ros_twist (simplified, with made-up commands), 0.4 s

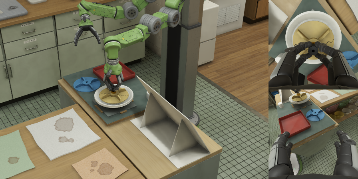R 516 -146 155, 36 72 -59, 88 -48 -5, 126, tips 18 -74 147, 18 74 147, -18 74 147, -18 -74 147. L 632 354 131, 0 0 -100, 65 -76 0, 7, tips 19 11 146, 18 -12 146, -18 -11 146, -18 12 146. Base. Camera 1586 1968 1353, -47 -69 -55, -83 56 0

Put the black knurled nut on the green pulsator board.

right_twist: {linear: {x: 0.000, y: 0.000, z: 0.000}, angular: {x: 0.00, y: 0.00, z: 0.00}}
right_gripper: {position: 0.126}
right_thumb: {thumb_x: 0.000, thumb_y: 0.000, thumb_z: 0.000}
right_index: {index_x: 0.000, index_y: 0.000, index_z: 0.000}
right_middle: {middle_x: 0.000, middle_y: 0.000, middle_z: 0.000}
right_ring: {ring_x: 0.000, ring_y: 0.000, ring_z: 0.000}
left_twist: {linear: {x: 0.001, y: 0.000, z: 0.019}, angular: {x: 0.00, y: -0.01, z: 0.00}}
left_gripper: {position: 0.000}
left_thumb: {thumb_x: -0.003, thumb_y: -0.007, thumb_z: -0.002}
left_index: {index_x: 0.000, index_y: 0.019, index_z: -0.007}
left_middle: {middle_x: 0.000, middle_y: 0.015, middle_z: -0.007}
left_ring: {ring_x: 0.000, ring_y: -0.017, ring_z: -0.007}
cmd_vel: {linear: {x: 0.000, y: 0.000}, angular: {z: 0.000}}
